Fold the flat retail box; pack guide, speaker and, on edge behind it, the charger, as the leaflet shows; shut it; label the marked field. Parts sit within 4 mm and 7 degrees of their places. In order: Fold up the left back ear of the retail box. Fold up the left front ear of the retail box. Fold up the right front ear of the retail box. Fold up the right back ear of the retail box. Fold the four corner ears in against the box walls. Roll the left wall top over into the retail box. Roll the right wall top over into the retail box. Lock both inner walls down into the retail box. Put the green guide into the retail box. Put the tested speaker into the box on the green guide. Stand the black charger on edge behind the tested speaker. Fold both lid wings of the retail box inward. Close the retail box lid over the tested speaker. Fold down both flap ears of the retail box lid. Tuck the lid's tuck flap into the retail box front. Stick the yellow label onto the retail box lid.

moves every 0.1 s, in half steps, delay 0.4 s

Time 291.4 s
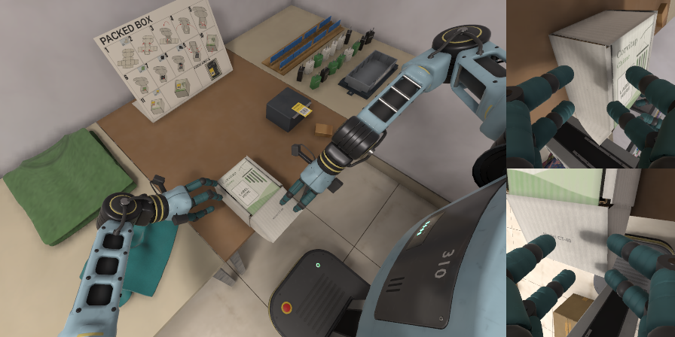C560 R524640305459590484558540571041t519463631i519520631m481520631r481479631e604579363 L465641310561569539558428537042t519537631i519480631m481478631r481522631e456583219

R491526439516510485500i500494500m500495500r500505500 L552534577492504519500i500505500m500505500r500495500
R490538442i500494500m500495500r500505500 L573534566i500505500m500505500r500495500
R492546463i500494500m500495500r500505500 L579528542i500505500m500505500r500495500
R491546486i500494500m500495500r500505500 L569522520i500505500m500505500r500495500
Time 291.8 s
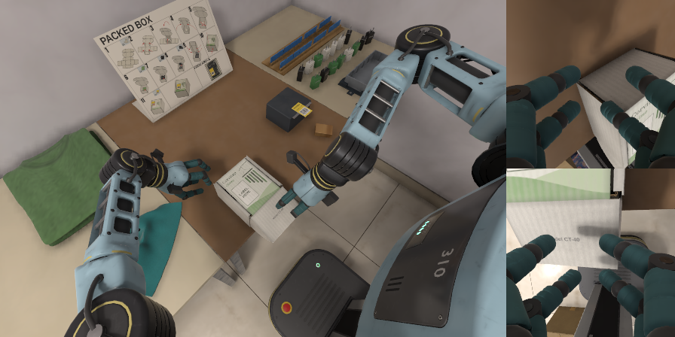C560 R522638300472596504572518568034t519463631i519513631m481514631r481484631e581578359 L460646325548584526573446542036t519537631i519485631m481484631r481516631e464581242

R489538502m500495500r500505500 L544512504i500505500m500505500r500495500
R488530510m500496500r500505500 L523506499i500505500m500505500r500494500
R487524513t500502500i500497499m500498499r500502499 Lt500499500i500501499m500501499r500499499
R486520515t500507499i500491496m500492496r500508496 Lt500494499i500506497m500506497r500494497
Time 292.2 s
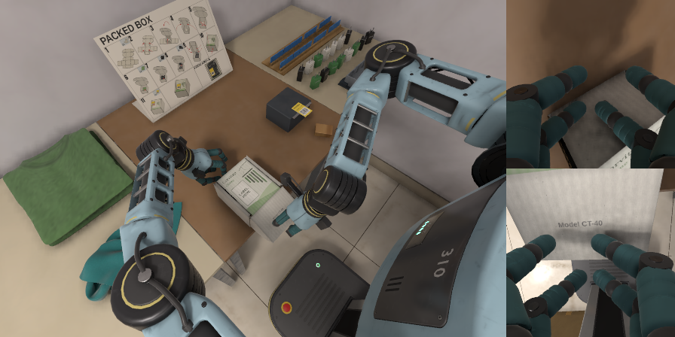C560 R520645292475597508574513567028t519463631i519507631m481509631r481489631e571582354 L471651334544586524575450542031t519537631i519490631m481489631r481511631e469583250

R484516515t500512498i500485492m500485492r500515492 Lt500489499i500512494m500513494r500488494
R482516516t500514498i500483490m500480490r500519490 Lt500486498i500517491m500519491r500482491
R480514516t500511498i500488493m500480490r500520490 Lt500488498i500515492m500520490r500481490
R483514519t500510499i500494497r500521490e502494502 Lt500491498i500510495m500520490r500480490
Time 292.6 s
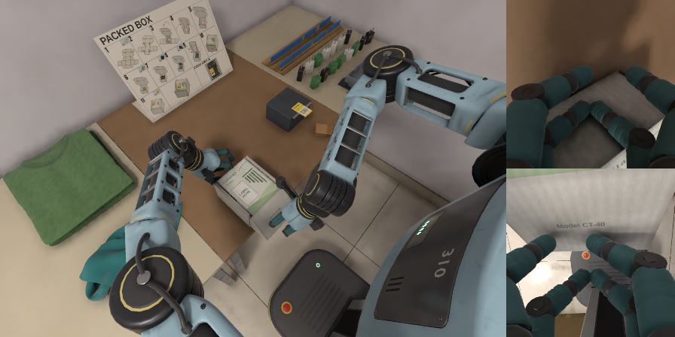C560 R518650294475597508573513567021t519465631i519502630m481506631r481493631e572584353 L475652334544587524575450542025t519536631i519495630m481493631r481507631e469583249

R485512519t501508499i500499500 Lt500494499i500504499m500519490
R486510517m500480489r500521489 Lt500497500i500499501m500515492r500484492
R488508516t501507498i500499499 Lt500504502i500491506m500505498r500495498
R489506514 Lt500505501i500490505m500504498r500496498
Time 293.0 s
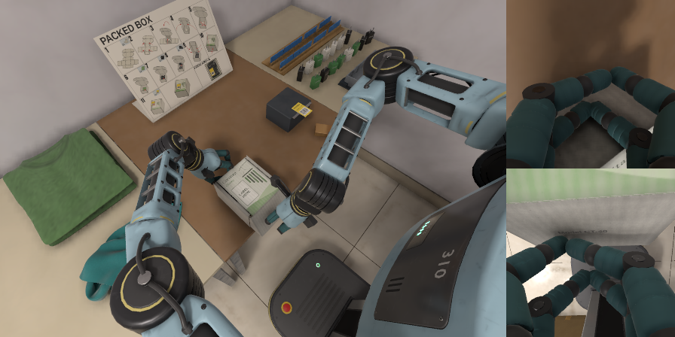C560 R515653297475597507573514567000t518476629i519488622m481505631r481494631e572585354 L475652334544586524575450542000t519522629i519510623m481495630r481506630e469583249

R488506516t501506499 L503502497t500504501i500492504m500504498
R488504516t501505499m500480489 Lt500497499i500502498m500510494r500490494
R490504516m500481489r500520489 Lt500491498i500511494m500517490r500484491
Rr500519489 Lt500490497i500513493m500518489r500483490
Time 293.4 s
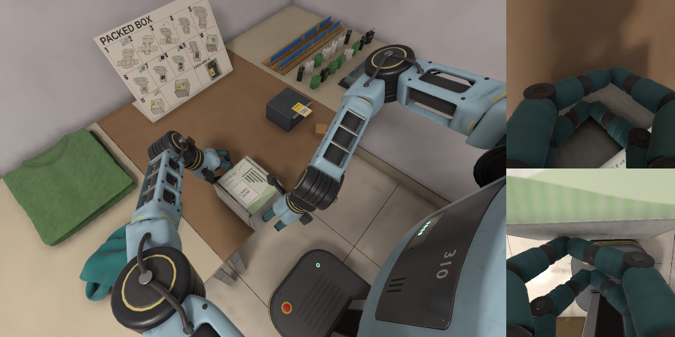C560 R513654298475596507572514568000t517478629i519489623m481505631r481495631e572584354 L475652334544586524575450543004t519524630i519504627m481494631r481506631e469583250

Ri500499499m500482489 Lt500494498i500509495m500517490
Lt500499500i500502499m500512493r500488493
Ri500498499m500481489 Lt500506501i500493503m500502498r500498498
Lt500506502i500492504m500501499r500499499
